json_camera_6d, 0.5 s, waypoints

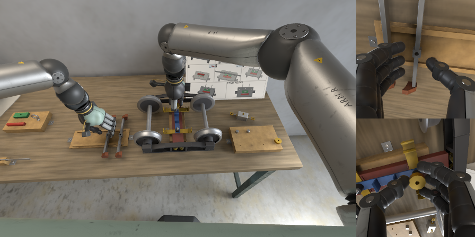R -11 -59 731, 1 54 84, 11 -84 53, 22, tips 0 -18 145, 23 11 145, 0 22 148, -23 12 145. L -310 53 720, 12 58 81, -99 11 7, 32, tips 0 25 145, 23 -24 146, 0 -24 147, -23 -24 146. Base. Head 1 54. Camera 679, 0 -58 -81
{"right": {"position": [-0.011, -0.059, 0.731], "rotation": [-0.994, -0.086, 0.064, 0.107, -0.840, 0.532], "gripper": 0.022, "thumb": [0.000, -0.018, 0.145], "index": [0.023, 0.011, 0.145], "middle": [0.000, 0.022, 0.148], "ring": [-0.023, 0.012, 0.145]}, "left": {"position": [-0.310, 0.053, 0.720], "rotation": [0.048, 0.810, -0.585, -0.992, 0.107, 0.066], "gripper": 0.032, "thumb": [0.000, 0.025, 0.145], "index": [0.023, -0.024, 0.146], "middle": [0.000, -0.024, 0.147], "ring": [-0.023, -0.024, 0.146]}, "base": [0.000, 0.000, 0.000], "head": [0.022, 0.944]}

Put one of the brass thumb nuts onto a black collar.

{"right": {"position": [-0.011, -0.058, 0.731], "rotation": [-0.955, -0.236, 0.177, 0.294, -0.807, 0.513], "gripper": 0.032, "thumb": [0.000, -0.025, 0.145], "index": [0.023, 0.019, 0.146], "middle": [0.000, 0.027, 0.147], "ring": [-0.023, 0.019, 0.146]}, "left": {"position": [-0.310, 0.053, 0.720], "rotation": [0.048, 0.810, -0.585, -0.992, 0.106, 0.065], "gripper": 0.032, "thumb": [0.000, 0.025, 0.145], "index": [0.023, -0.024, 0.146], "middle": [0.000, -0.024, 0.147], "ring": [-0.023, -0.024, 0.146]}, "base": [0.000, 0.000, 0.000], "head": [0.023, 0.943]}
